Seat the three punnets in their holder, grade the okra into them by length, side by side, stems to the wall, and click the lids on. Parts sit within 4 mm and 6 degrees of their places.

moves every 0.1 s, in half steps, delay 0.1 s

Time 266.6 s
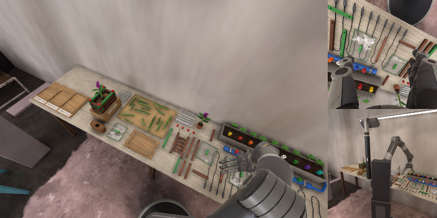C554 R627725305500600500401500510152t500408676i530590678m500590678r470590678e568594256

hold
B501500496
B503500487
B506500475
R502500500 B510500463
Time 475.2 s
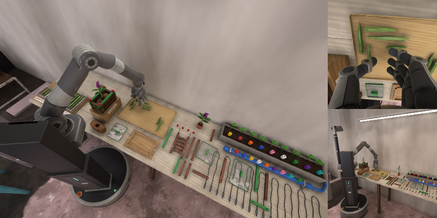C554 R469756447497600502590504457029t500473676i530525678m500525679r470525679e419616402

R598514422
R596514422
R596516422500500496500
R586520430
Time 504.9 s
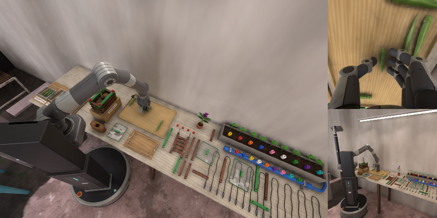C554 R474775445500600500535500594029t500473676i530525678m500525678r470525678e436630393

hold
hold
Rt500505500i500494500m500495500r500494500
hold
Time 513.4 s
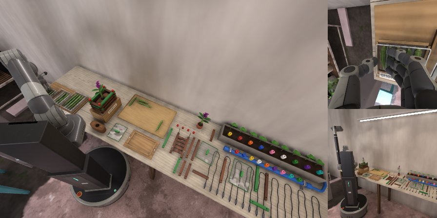C554 R236768488474596514585529455022t500476676i530521678m500521678r470521678e304638423

R506462502t500496500i500505500m500505500r500505500
R536458512500494498500t500495500
R572466524498486498500
R600474534498480498500i500502500m500502500e578472536
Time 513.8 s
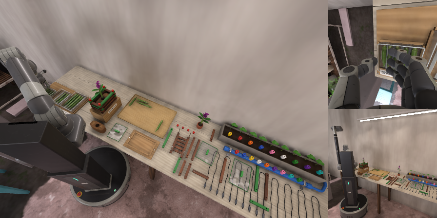C554 R239762489474596513586529457027t500474676i530524678m500524678r470524678e307634422

R616480538498478496500e586476538
R620482536498478496500
R620482534498476496500
R624484530496476496500
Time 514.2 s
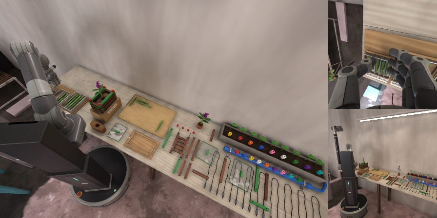C554 R266756498475597508593526473031t500472676i530526678m500526678r470526678e329626431

R626486526496476496500
R624486524498476496500
R624488520500476494500e574492510
R624490516500476494500
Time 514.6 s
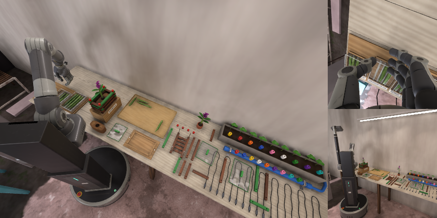C554 R291754504477597503597523488032t500472676i530526678m500526678r470526678e342624433

R626490512498476496500
R626490508498476496500
R626492504500476494500
R624494500500476494500
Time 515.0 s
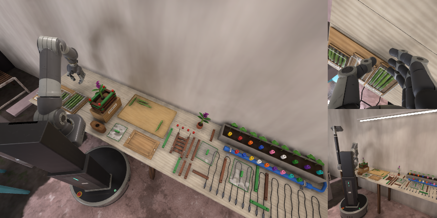C554 R322751507480598498598520509032t500472676i530526678m500526678r470526678e361622434

R624496496500476494500
R626498492500474494500e564496490
R626498488500474496500
R626500484500476496500
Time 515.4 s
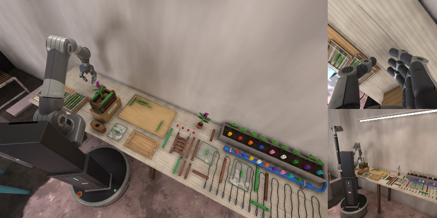C554 R350750506485599496595516528032t500472676i530526678m500526678r470526678e375621432

R626500480502476494500
R622502476502474494500
R622504470502474496500
R622506468502476496500
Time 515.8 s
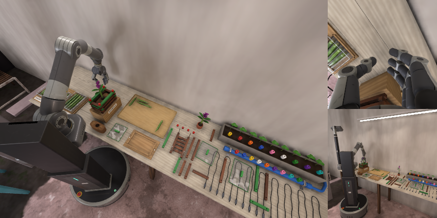C554 R375750502489599495589512544032t500472676i530526678m500526678r470526678e384620429

R622506464502476494500e558500474
R618508460502476494500
R616510456502476496500
R616510452502476496500
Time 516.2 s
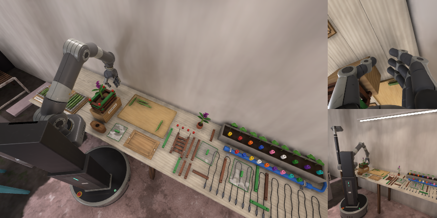C554 R402752494493600495579509560032t500472676i530526678m500526678r470526678e397620423

R616510448502476496500
R612512446502476496500
R610514444502478496500
R610516440504478498500
